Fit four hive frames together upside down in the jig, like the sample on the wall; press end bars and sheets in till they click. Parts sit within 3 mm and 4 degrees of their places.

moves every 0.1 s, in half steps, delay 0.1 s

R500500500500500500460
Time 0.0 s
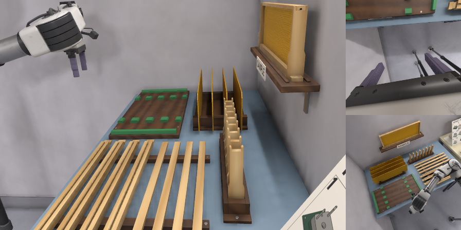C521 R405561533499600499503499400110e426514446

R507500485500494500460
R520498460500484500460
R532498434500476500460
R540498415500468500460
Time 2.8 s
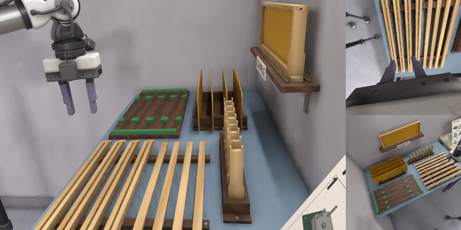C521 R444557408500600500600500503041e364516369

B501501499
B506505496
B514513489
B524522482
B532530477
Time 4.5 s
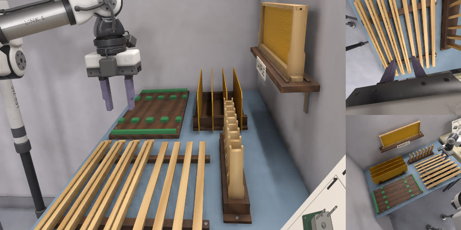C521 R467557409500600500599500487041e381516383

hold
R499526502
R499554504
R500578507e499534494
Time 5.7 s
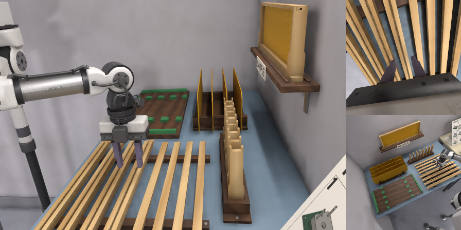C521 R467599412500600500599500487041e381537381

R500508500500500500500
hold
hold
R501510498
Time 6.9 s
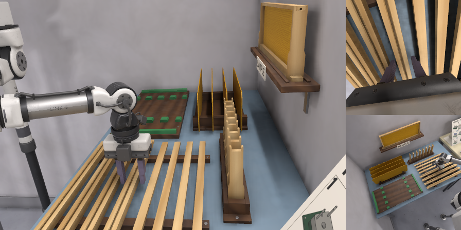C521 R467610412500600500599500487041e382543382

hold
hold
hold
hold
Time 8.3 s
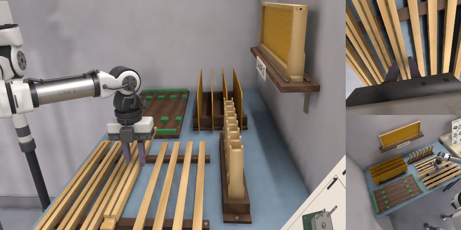C521 R469601424500600500599500486026e389539383

R525500609e581500526
R525500609e581506532
R525498609e582506537
R525498609503498500500e581502542
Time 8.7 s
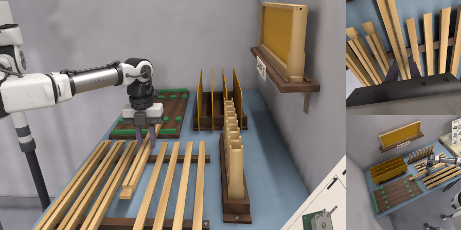C521 R475601448499600500599501486026e406539388

R526500608
R526498608
R525498609
R525500609e576498568
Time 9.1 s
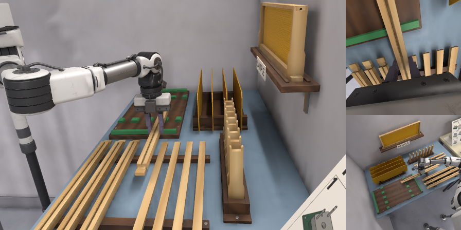C521 R480601471499600500599501487026e425540399

R526498608
R526498608
R525500609
R526500608e557496586
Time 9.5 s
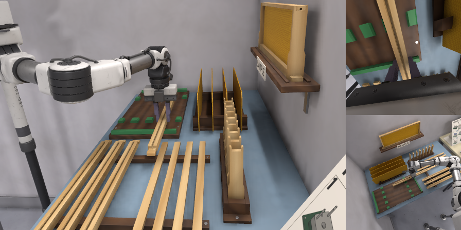C521 R485601495499600500599501487026e441541416

R524498607
R524498607
R525500609
R525498609e534496604
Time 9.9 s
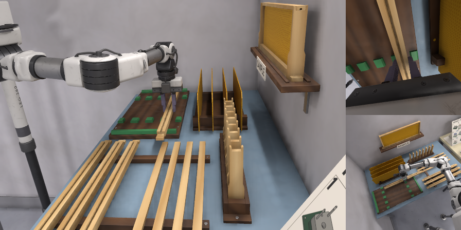C521 R491601519499600500599501487026e453541437

R524498607e527492603
R525500599e519496600
R521510579
R513516552
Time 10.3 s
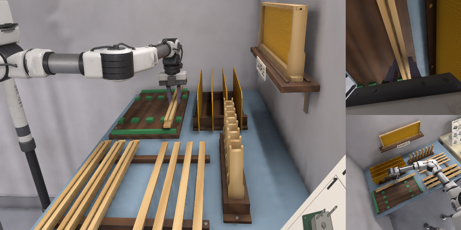C521 R496601543499600500599501487026e459540460

R506514525
R502504507
hold
hold
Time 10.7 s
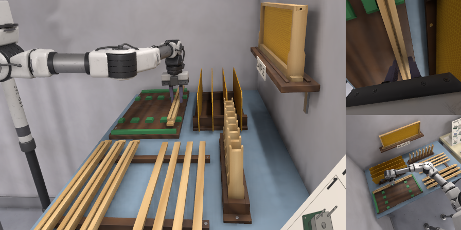C521 R497604550499600500599501487026e459542467

hold
R495506496
R491512496
R494518495
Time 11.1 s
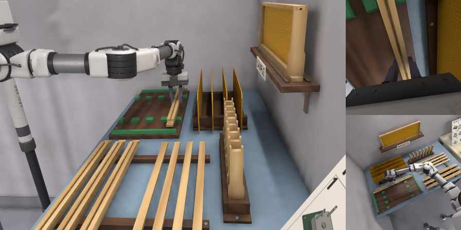C521 R497605549499600500599501487026e459542467

R498520499
R500520500
R500518500
R503514500
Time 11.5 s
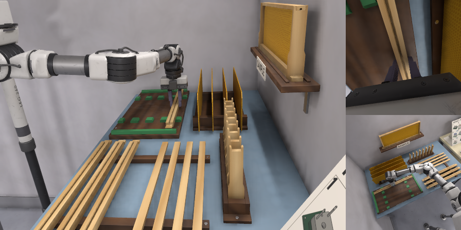C521 R496609549499600500599501487026e459544466

R503506500500500497515
hold
R503506500500500500500
hold
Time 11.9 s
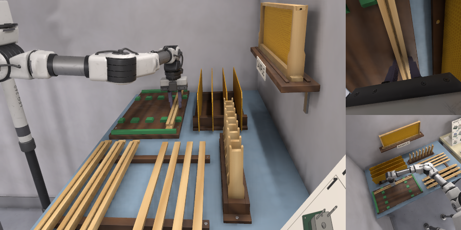C521 R496609549500600500599500487027e459545466

hold
hold
R498494499
R498474496e502480494
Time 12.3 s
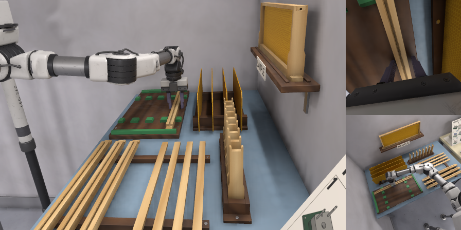C521 R496610549500600500599500487041e459545466

R497454488e502470484
R486456456e498476450
R475472423e490486417
R472486405
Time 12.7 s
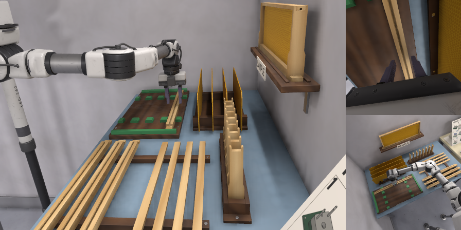C521 R494602542500600500599500487041e459541461

R467494402
R467498402e468502400
R468500400e463496404
R468500400e457496407
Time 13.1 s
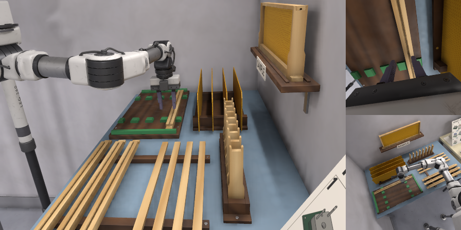C521 R487600521500600501599500487041e454541439

R468500400e451500410
R468500400e445498413
R468500400
R468498400
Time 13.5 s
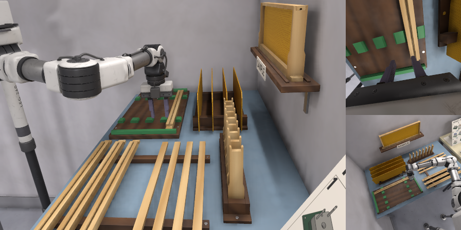C521 R481600499500600501599500487041e443540419

R468498400
R468498400e425494430
R470500401e421492435
R470500401e416490439
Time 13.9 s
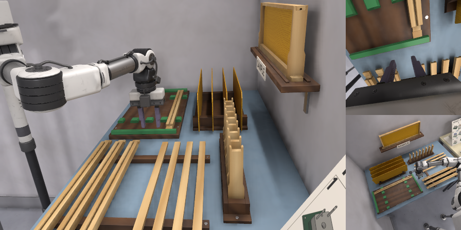C521 R474600477500600501599500487041e427540402

R468498400
R468498400
R468498400
R468498400
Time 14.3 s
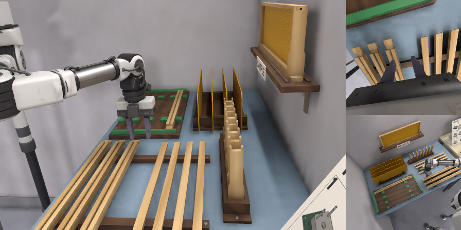C521 R467600455500600501599500487041e408539389

R470498401e409490471
R470500401e411486478
R468500400497500500500
R467500402
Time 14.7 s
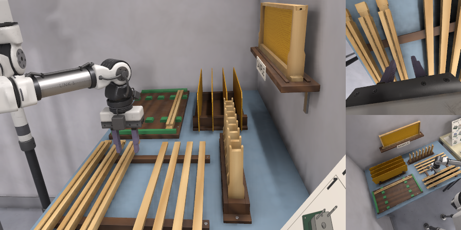C521 R460599433500600501599500487041e387538382

R469502409
R478510430
R485518453
R493514477
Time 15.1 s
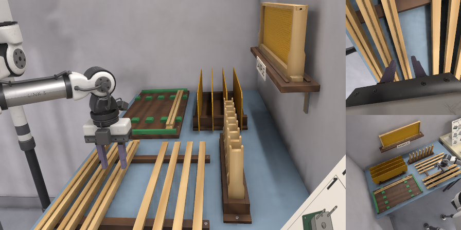C521 R455601416500600500599500487041e371538381

hold
hold
R502500501
R502502501
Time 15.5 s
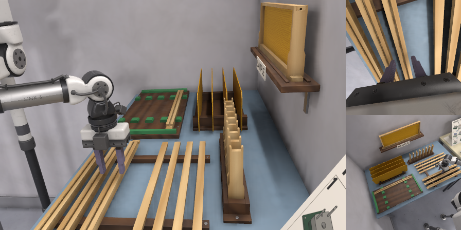C521 R454602414500600500599500487041e369539381

R503512500
R503522500500500503500
R503530500
R501532498500500500500
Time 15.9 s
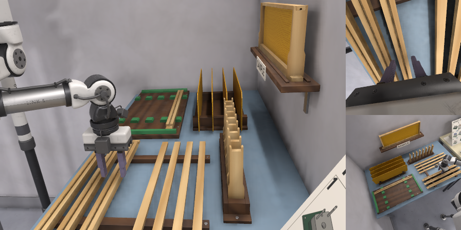C521 R455605414499600500599501487041e370540381

R500522500
R498510499
R500504500
hold
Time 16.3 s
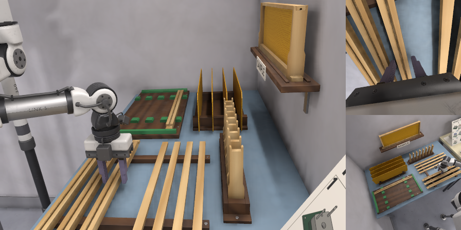C521 R455610414499600500599501487041e371543381

hold
R500500500500500500460
hold
hold
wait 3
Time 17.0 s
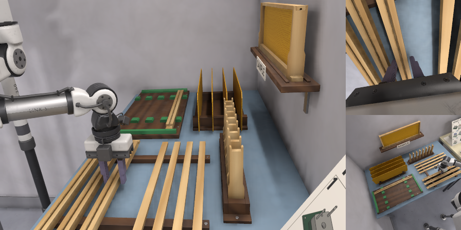C521 R455610414499600500599501487027e371543381

R499494502
R500472507
R504452518
R512458554
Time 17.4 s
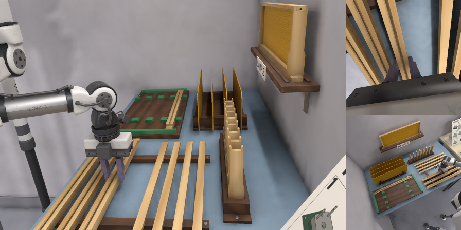C521 R455607414499600500599501487026e371542381

R519476590
R523492608e578502507
R522498610e584500511
R522498610e591502519
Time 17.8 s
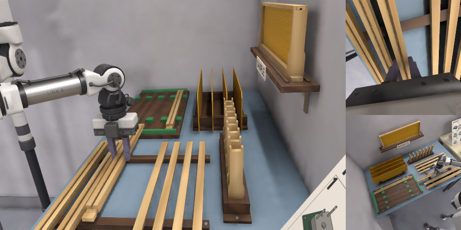C521 R458601431499600500599501487026e382540382

R522498610e592506525
R522500610e594510532
R522500610e595506537
R522500610e596506546
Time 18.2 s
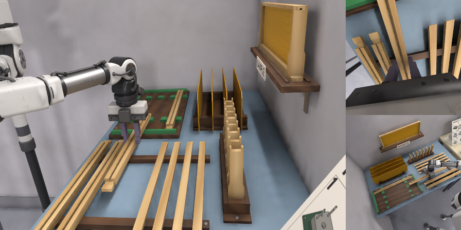C521 R463601455499600500599501487026e403541387

R523498608e594506554
R522500610e593508563
R522500610501500498500e589502571
R523500608e583504576
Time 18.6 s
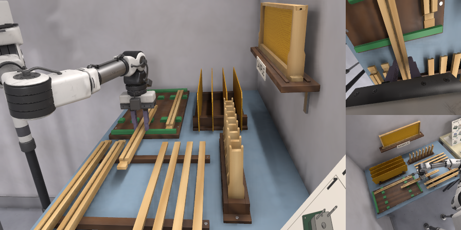C521 R467601479499600499599501487026e425543400

R523498608e578502582
R522498610e573500589
R522500610e565504590
R523500608e558502595
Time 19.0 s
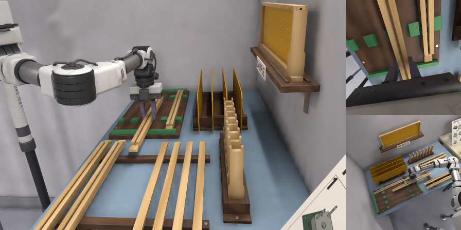C521 R472601503499600499599501487026e442543418

R522500607e550500593
R520498609e543500596
R522498610e536502601
R523500608e529498600
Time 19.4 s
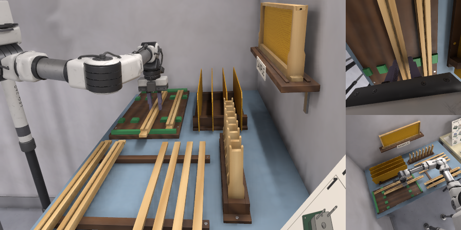C521 R477601527499600499599501487026e454543440

R521502601e521496594
R516512578
R511518551
R506514525
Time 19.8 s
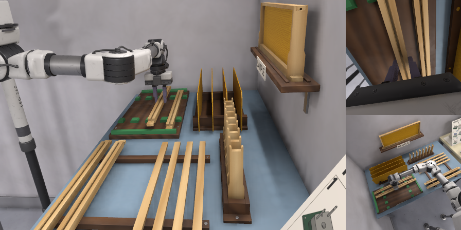C521 R480602549499600499599501487026e459543461

hold
hold
hold
R501500498
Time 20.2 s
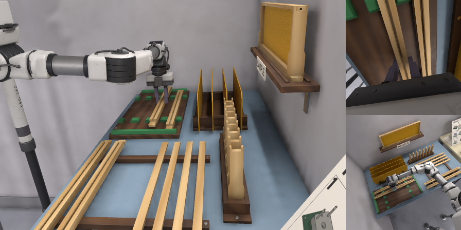C521 R481604552499600500599501487026e459544464

hold
R501502498
R501504496
R499508494502500501500
R500516497
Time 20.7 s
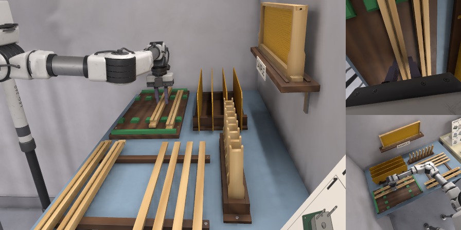C521 R481605551499600500599501487026e459545463

R500520500
R499518502
R501514498
R501508498
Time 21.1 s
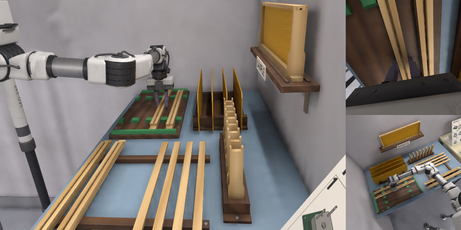C521 R481609551499600500599501487026e459547463

R502504501500500500515
hold
hold
hold
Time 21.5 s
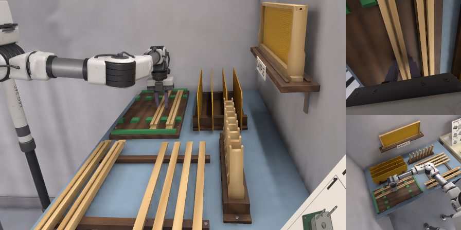C521 R481609551499600500599501487033e459547463

R500500500
hold
R498484496
R496458492e503472490
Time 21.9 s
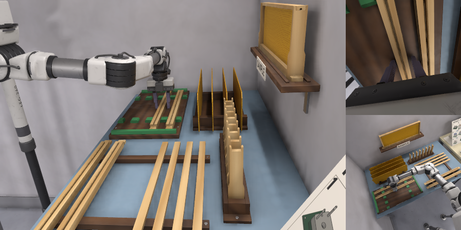C521 R481609551498600500599502487041e459548463

R490450467
R479466429
R471484403
R467494395e472500395
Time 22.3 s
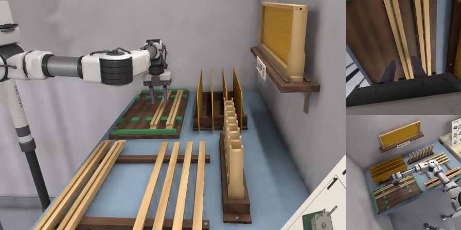C521 R478601540499600500599501487041e458543454

R467498392e464494395
R467500392e456496393
R467500392e450502401
R467500392e441502402
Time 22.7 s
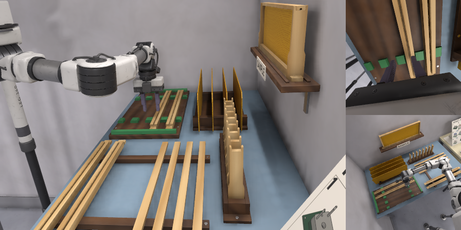C521 R471600517499600501599501487041e450543431

R467500392e433500403
R467500392e425500407
R467500392e417498411
R468500393e410494417
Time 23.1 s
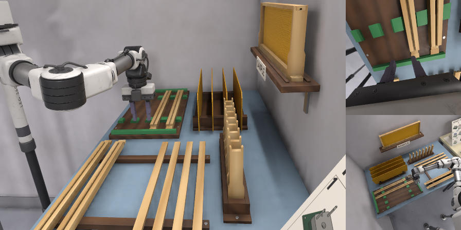C521 R464600493499600501599501487041e435543410

R468500393
R467498395498500499500
R468498393
R467498392e389490451
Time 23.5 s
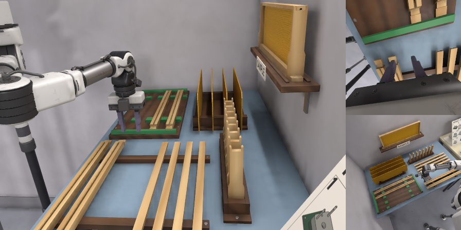C521 R457600470500600501599500487041e414543393

R467500392e386488458
R468500393e389486468
R468500393
R468498393
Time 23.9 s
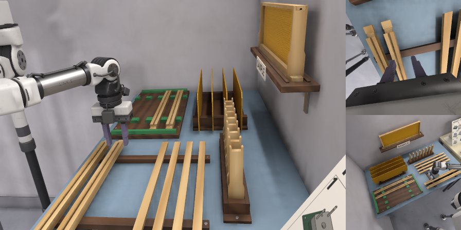C521 R451600446500600501599500487041e388541383

R468498393
R468498393
R472504408
R480516434e451496505
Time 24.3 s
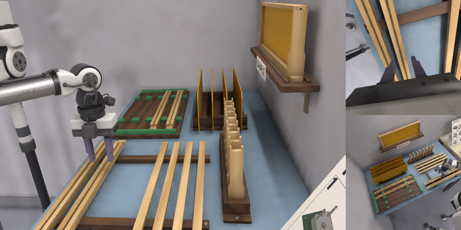C521 R444599423500600501599500487041e365540381

R489520462497500500500e475500503
R495510484e493502502
R500502497
hold
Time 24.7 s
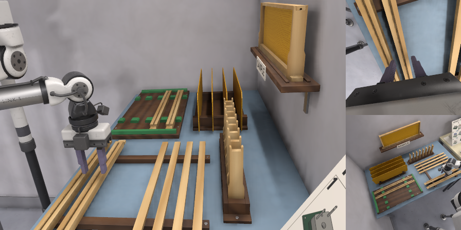C521 R442602416500600500599500487041e357540382

hold
R503512500
R503524500
R501530498
R500530500
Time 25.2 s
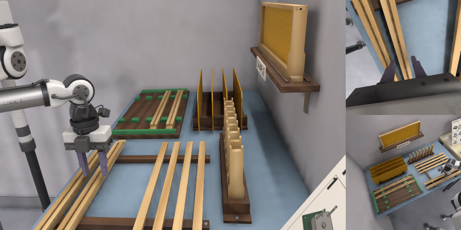C521 R442605415500600500599500487041e358542382

R500522500
R500512500
hold
R500502500
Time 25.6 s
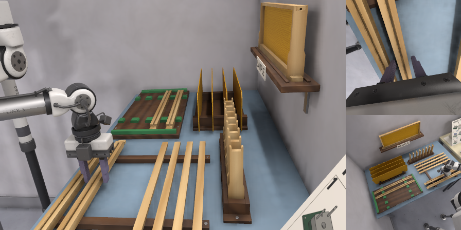C521 R442609415500600500599500487041e358544382

R500500500502500501460
hold
hold
hold
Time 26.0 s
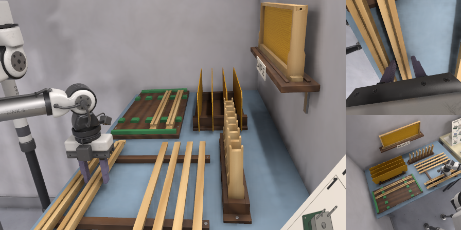C521 R442609415499600501599501487041e358544382

hold
hold
hold
hold
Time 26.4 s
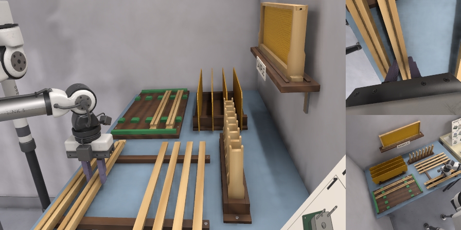C521 R442609415500600501599501487026e358544382

R500496503
R501474508
R504452518e511470496
R510458553
R517476591
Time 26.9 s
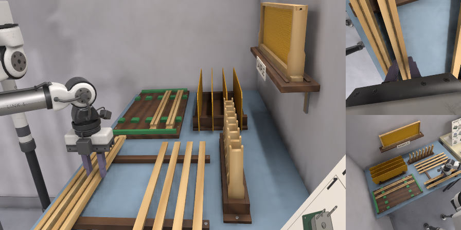C521 R443604417500600501599500487026e359541381

R520492609500500500500
R520498609e593506503
R520500609e600506508
R519498610e608506517
